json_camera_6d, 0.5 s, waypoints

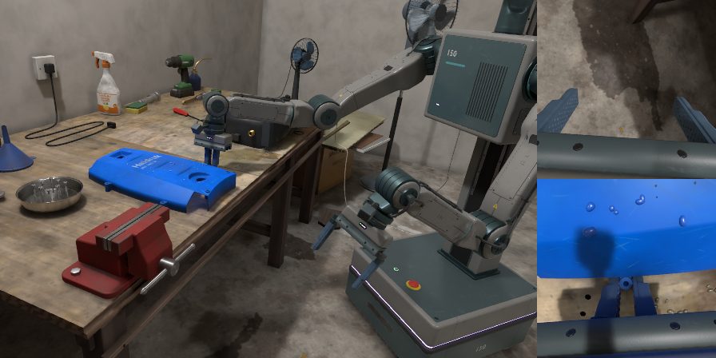R -185 -33 1232, -12 94 33, -91 -23 34, 13. L 150 185 835, -55 80 25, -63 -59 51, 110. Camera 1087, 8 -91 -41
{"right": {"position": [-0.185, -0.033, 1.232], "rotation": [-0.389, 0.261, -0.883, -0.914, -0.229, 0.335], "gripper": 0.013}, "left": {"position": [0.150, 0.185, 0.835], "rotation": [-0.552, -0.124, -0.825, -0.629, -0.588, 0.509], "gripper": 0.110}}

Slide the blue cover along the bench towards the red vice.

{"right": {"position": [-0.118, -0.009, 1.195], "rotation": [-0.362, 0.260, -0.895, -0.925, -0.218, 0.311], "gripper": 0.000}, "left": {"position": [0.166, 0.164, 0.878], "rotation": [-0.080, 0.524, -0.848, -0.611, -0.698, -0.373], "gripper": 0.082}}
